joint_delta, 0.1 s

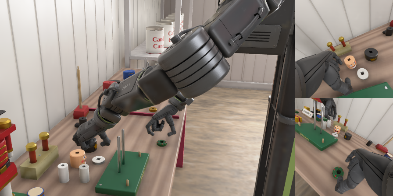R joints 26 27 -90 110 -11 -63 94, 307 49 29, -6 32 -95, 98 17 0, 29, tips 13 11 91, 13 69 91, 5 37 62, -8 34 55, -18 33 50. L joints 49 63 -88 106 24 -39 90, 478 251 80, -1 -29 -96, -98 -19 6, 28, tips 13 -11 92, 13 -67 91, 5 -37 62, -8 -33 54, -18 -33 49. Torso joints 765. Base. Camera 180 959 507, 18 -92 -34, -98 -20 1

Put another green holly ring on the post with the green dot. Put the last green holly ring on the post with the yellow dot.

R491486496474488514505501t500499500i500500500m500500500r500500500l500500500 L470557514462488555526502t500502499i500498500m500500501r500500501l500500500 B500500500
